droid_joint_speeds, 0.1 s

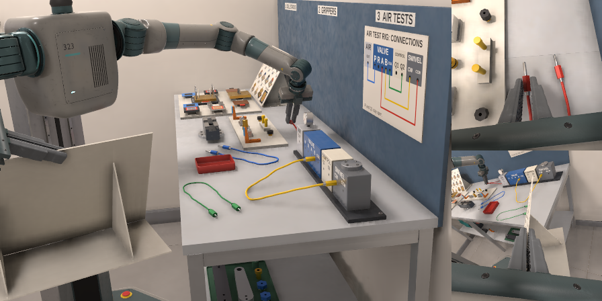R joints 97 84 -101 93 -29 72 -50, 524 -423 1163, 14 86 -49, 76 -41 -50, 3. L joints 69 80 -93 75 -110 87 136, 388 803 918, -36 35 -87, 70 71 0, 15. Torso joints 802. Base. Camera 1332 -977 1450, -56 77 -31, 82 57 -6

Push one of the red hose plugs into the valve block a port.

[0.00, 0.00, 0.00, 0.00, 0.00, 0.00, 0.00, 1.00, 0.24, 0.11, 0.17, 0.68, -0.21, 0.40, -0.20, 1.00, 0.000, 0.000, 0.000, 0.00]
